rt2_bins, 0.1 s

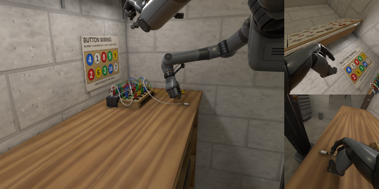R 445 -254 892, -45 -10 -89, -5 99 -9, 8, tips 17 29 107, 25 64 109, 6 44 75, -13 40 67. L 538 124 1293, 71 -41 -57, -49 29 -82, 12, tips 17 -27 123, 25 -66 125, 6 -43 74, -13 -40 66. Base. Camera 153 840 1226, 42 -87 -27, -90 -43 -2

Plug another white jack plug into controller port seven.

0 127 129 127 128 128 128 233 128 128 128 128 128 128 128 128 128 128 128 128 128 128 128 128 128 128 223 128 128 128 128 128 128 128 128 128 128 128 128 128 128 128
